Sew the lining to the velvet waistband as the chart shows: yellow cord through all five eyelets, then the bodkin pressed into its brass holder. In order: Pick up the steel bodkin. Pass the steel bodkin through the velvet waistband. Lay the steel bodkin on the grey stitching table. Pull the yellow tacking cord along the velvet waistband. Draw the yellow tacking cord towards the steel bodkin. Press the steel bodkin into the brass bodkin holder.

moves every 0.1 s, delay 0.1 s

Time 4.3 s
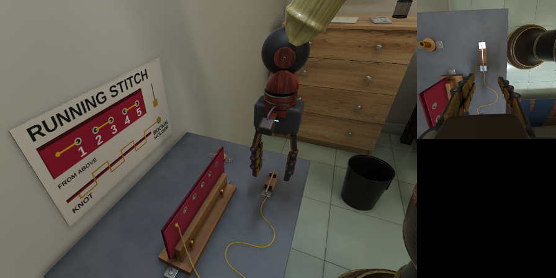C535 R532600362501600499589499455060e588442346

R501506504
hold
hold
hold
R501499500
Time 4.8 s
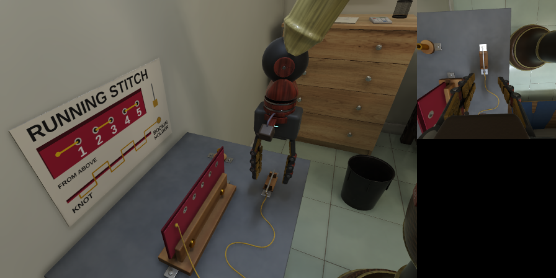C535 R532603363500600500589500455060e586445348

hold
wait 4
R502497501
hold
R502497501
R502498500
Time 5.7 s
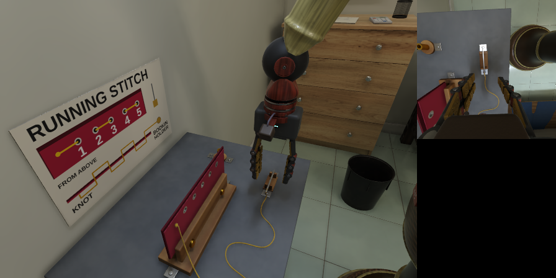C535 R532603363500600500589500455060e586445348

hold
hold
R505500506500500500460
R509501513500500500460
R516504526500500500460
R522507536
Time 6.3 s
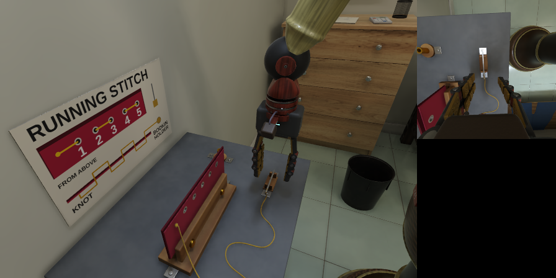C535 R534603366500600500589500455060e586445349

R528510545
R530510548500500500460
R526509542501500500465
R521509533
R513513520501499500500
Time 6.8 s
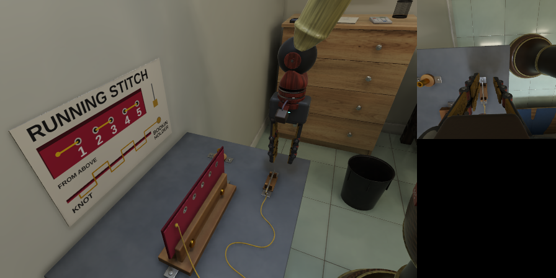C535 R546609388500600499589500455031e590447362

R507518510
R502519501
R498516495
R495508489
R494502486
